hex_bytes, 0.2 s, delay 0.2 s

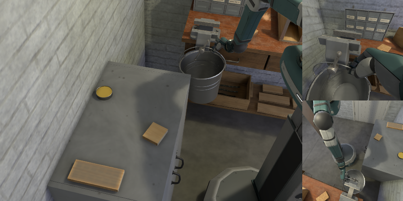R 338 1122 1345, -54 82 21, 36 0 93, 0, tips 15 44 123, 22 50 125, 4 47 124. Camera 2051, 0 75 66, 100 0 0

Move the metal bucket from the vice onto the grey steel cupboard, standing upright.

85080579A800800800FFF800800800800800800800800800
